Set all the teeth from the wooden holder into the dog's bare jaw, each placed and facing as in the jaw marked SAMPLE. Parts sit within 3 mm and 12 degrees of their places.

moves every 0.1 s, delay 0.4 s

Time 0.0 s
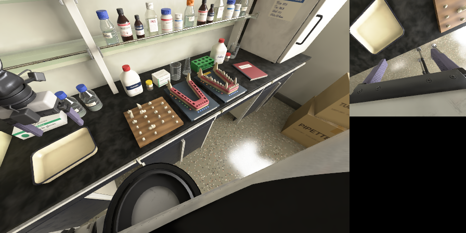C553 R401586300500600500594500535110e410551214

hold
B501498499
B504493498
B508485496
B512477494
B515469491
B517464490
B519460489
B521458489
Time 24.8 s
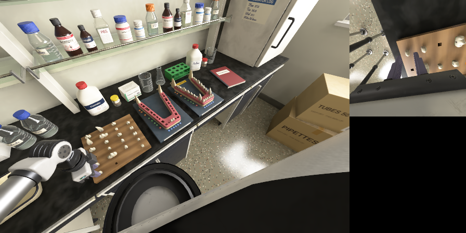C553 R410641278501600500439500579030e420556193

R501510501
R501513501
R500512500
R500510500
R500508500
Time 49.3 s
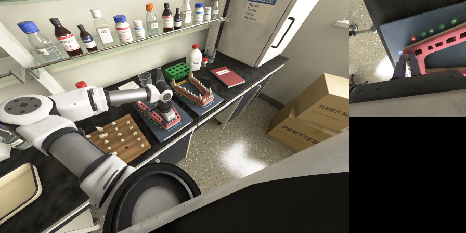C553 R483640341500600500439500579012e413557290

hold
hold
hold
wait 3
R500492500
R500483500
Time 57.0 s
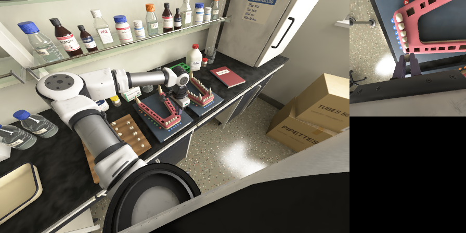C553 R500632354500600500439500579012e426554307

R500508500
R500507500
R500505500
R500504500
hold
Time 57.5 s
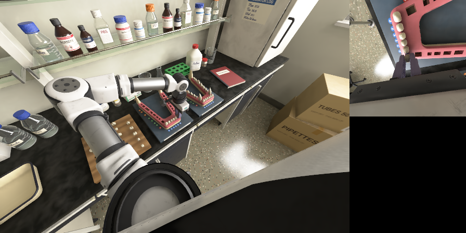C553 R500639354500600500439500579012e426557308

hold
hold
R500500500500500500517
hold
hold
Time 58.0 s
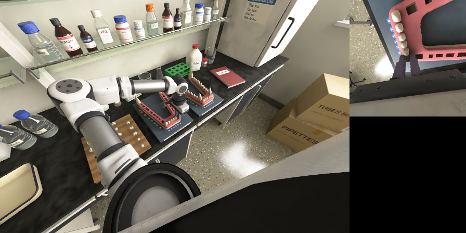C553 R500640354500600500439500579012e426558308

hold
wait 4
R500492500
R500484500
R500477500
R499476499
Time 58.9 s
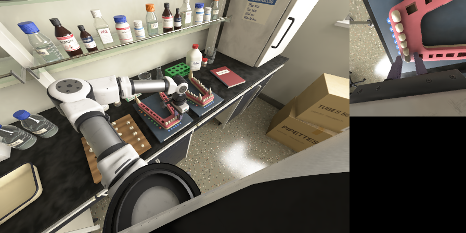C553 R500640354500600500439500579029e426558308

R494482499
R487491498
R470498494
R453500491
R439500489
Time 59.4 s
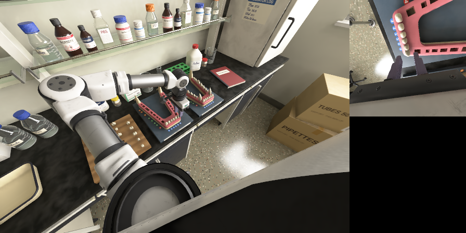C553 R499631354500600500439500579029e426553305

R434500487
R431501487
R431501487
R431500487
R431500487
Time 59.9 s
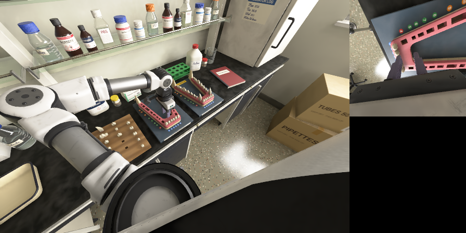C553 R476630349500600500439500579029e413553288

R431500487
R431502486
R432506487
R435512488
R446518490
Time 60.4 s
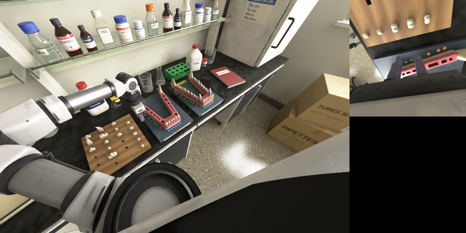C553 R438630342501600500439501579029e404554263

R460522492
R479520496
R491516499
hold
R500503500
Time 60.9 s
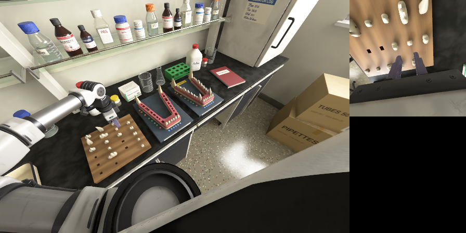C553 R413637337501600500439501579029e401560250

hold
hold
hold
R500505500
R500510500
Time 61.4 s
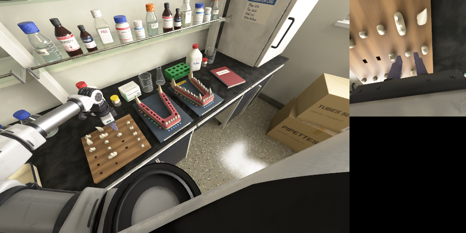C553 R410641336500600500439500579029e401562249

R500514500
R500513500
R500510500
R500508501
hold
hold
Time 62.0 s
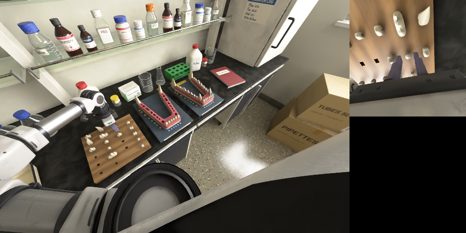C553 R410646336501600500439501579029e400564250

hold
R500500500500500500480
hold
hold
hold
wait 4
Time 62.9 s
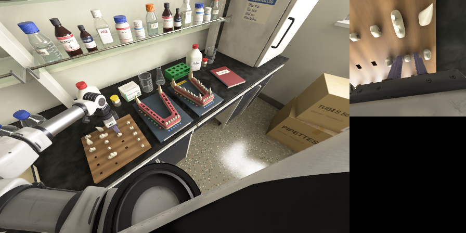C553 R410648336500600500439500579029e400565251

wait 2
R500491500
R501482500
R502469502500502500500
R505462506500506500500
R511459515500515500500
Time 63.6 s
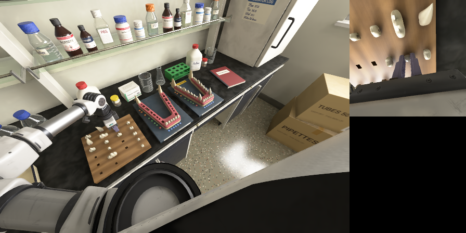C553 R410647336500600500439501579014e400565250

R517463524500523500500
R522475532500529500500
R524486535500532500500
R525495536500533500500
R525499536500533500500
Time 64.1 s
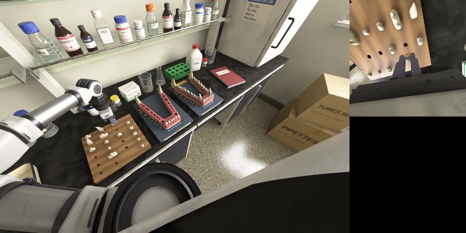C553 R414630342500600500454500589014e402557254

R525501535500534500500
R526501535501534500500
R525500535501533500500
R525500535501533500500
R523500533500531500500
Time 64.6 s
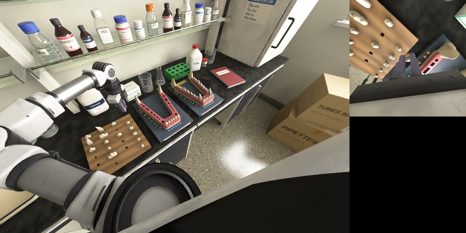C553 R426626360500600499509501600014e405559273

R521500529500527500500
R514500520501519501500
R508500511501511500500
hold
R501500501500501500500
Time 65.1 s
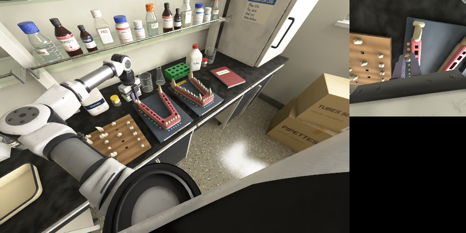C553 R438626376501600499559500580014e412562291

R500500500
hold
hold
R500508501
R501517502
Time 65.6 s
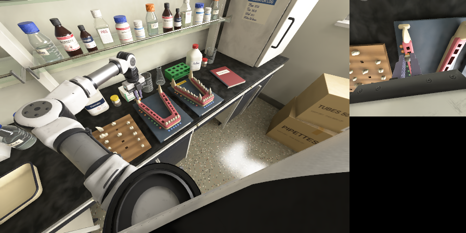C553 R440626379500600500567500574014e414563293

R501523501
R501521500
R500516500
R500513500
R500510500
R500508500
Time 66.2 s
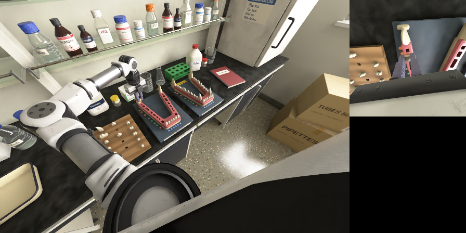C553 R441632380500600500567500574014e414567294

R500507500
R500507500
R500506500
R500504500
R500503500
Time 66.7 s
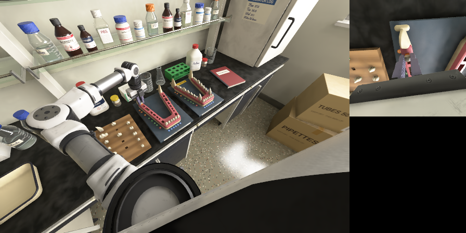C553 R441638380500600500567500574014e414569295

R500501500
hold
hold
R500500500499500500516
hold
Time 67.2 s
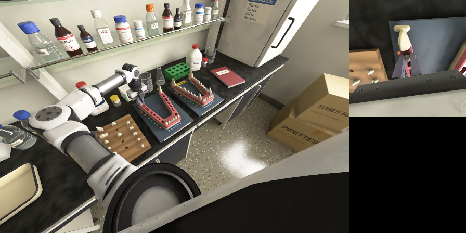C553 R441640380500600500567500574014e414570295

hold
hold
hold
hold
hold
hold
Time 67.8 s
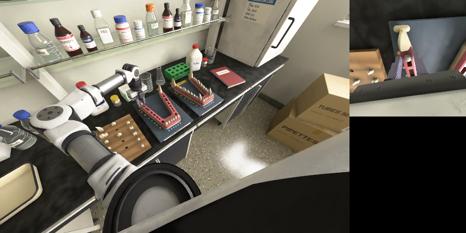C553 R441640380500600499567501574030e414570295

R500493500
R500486500
R500481499
R500482497501498500500
R502488488501493500500
R504495476500486500500
R507499461499477500500
R508500451500471500500
R509500444500468500500
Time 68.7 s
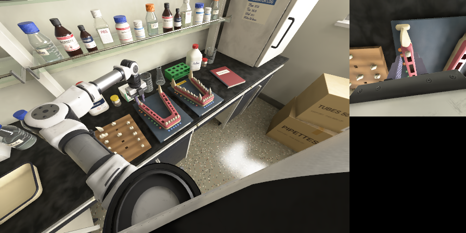C553 R441633379500600500566500575030e413566293

R510500443500467500500
R510500443500466499500
R510501443499466499500e490493457
R510500442499466499500
R510500442499466499500
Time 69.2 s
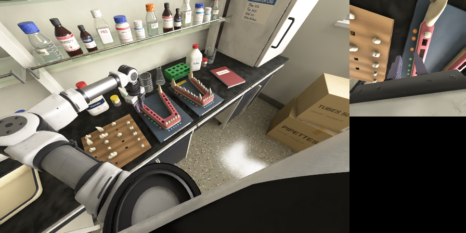C553 R444633357499600500528500596030e405561275

R510503443500467500500
R509507446500468500500
R508513455500473500500
R505518467499480499500
R503518482499489499500
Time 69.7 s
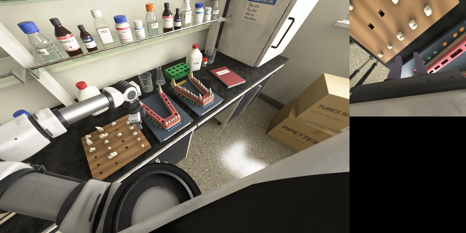C553 R450633328500600500470500595030e402556252

R501514493
R500507499
R500503500
hold
hold
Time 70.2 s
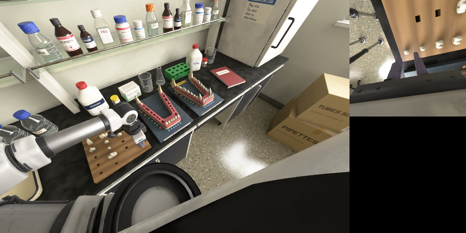C553 R453640311501600500438500579030e402557241

hold
R500504500
R500509500
R500513500
R500513500
R500511500
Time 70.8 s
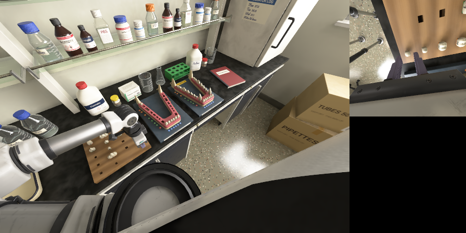C553 R453641311501600500439501579030e402557242

R500508500
R500504500
hold
hold
R500500500500500500480
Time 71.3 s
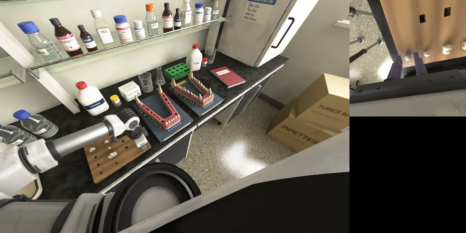C553 R453647311501600500439501579030e401560243

hold
hold
hold
hold
hold
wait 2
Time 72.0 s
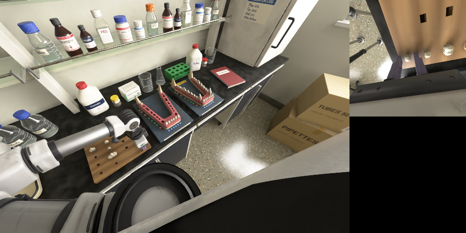C553 R453648311501600500439501579020e401560243

R500500500500500500496
R500500500500500500505
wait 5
R500492500
R500482500
R500469500
R501462503500502500500
R503460514500507500500
R506463527499514500500
R510474543499523500500
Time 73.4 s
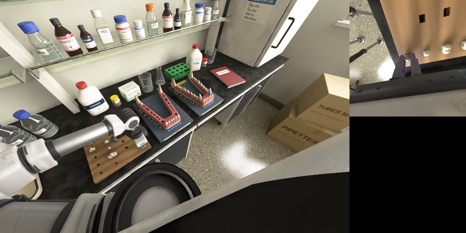C553 R453643311501600500439501579014e402557241

R513486554500529500500
R515495561501532500500
R515499563501533500500
R514500563500534500500
R514501563500534500500
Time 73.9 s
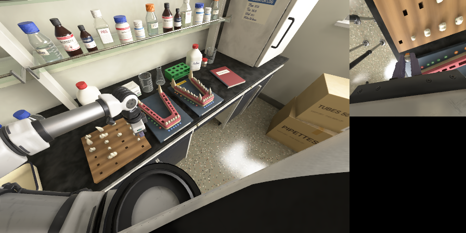C553 R456626323500600499459501591014e404551256

R514501563501533500500
R514501562501533500500
R514500562501534500500
R514500563501534500500
R514501563501533501500
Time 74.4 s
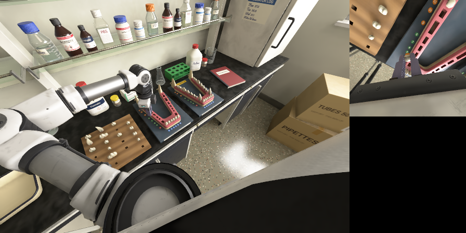C553 R463626358501600498521501598014e411558286

R513501562501533501500
R512500558501531500500
R510500551501527500500
R507501536501519500500
R503501520502511501500
